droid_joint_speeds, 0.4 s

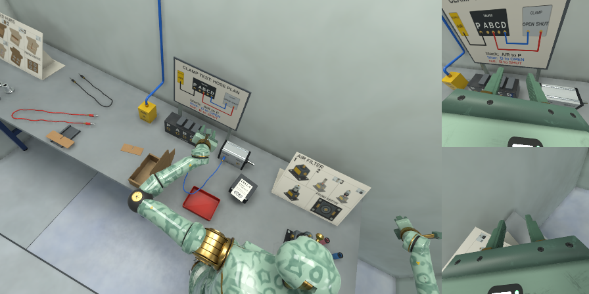R joints 78 79 -60 106 -152 79 51, 560 -511 1174, 74 -29 -60, -55 -78 -30, 42. L joints 11 81 0 119 44 -59 -121, 545 486 1179, 92 23 -32, 14 -95 -29, 48. Torso joints 367. Base. Camera -106 282 2064, 55 10 -83, 42 -89 17

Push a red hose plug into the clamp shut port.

[0.00, 0.00, 0.00, 0.00, 0.01, -0.01, 0.00, 0.62, 0.02, 0.00, -0.02, 0.01, 0.00, -0.02, 0.00, 0.56, 0.000, -0.010, 0.077, 0.001]
